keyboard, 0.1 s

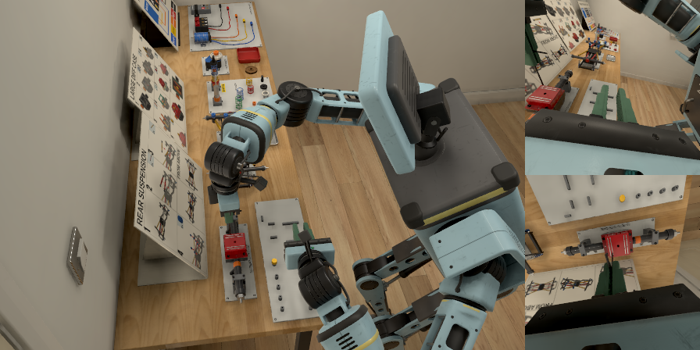R -84 970 760, 0 100 0, 19 0 -98, 2. L 100 959 715, -13 28 95, 99 1 13, 16. Base. Camera 1147, 0 73 68, 100 0 0

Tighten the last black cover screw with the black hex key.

R> d3 s4 q11 x2
